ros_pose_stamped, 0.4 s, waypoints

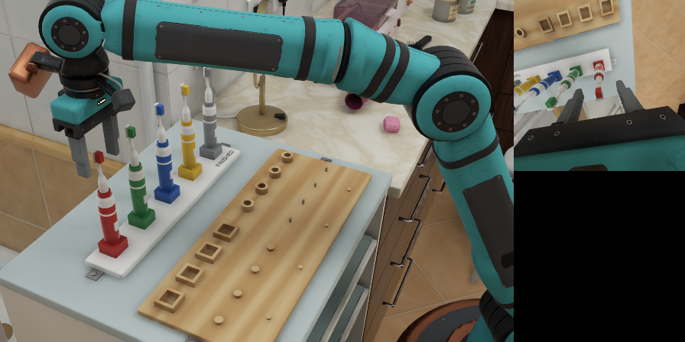R 654 548 197, 0 0 -100, -21 98 0, 60. Camera -32 1012 735, 51 -64 -58, -78 -63 1
pose: {position: {x: 0.6537, y: 0.5481, z: 0.1973}, orientation: {x: 0.106, y: -0.994, z: -0.002, w: 0.000}}
gripper: {position: 0.0599}

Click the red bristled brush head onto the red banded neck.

pose: {position: {x: 0.6059, y: 0.5242, z: 0.2740}, orientation: {x: 0.106, y: -0.994, z: -0.001, w: 0.000}}
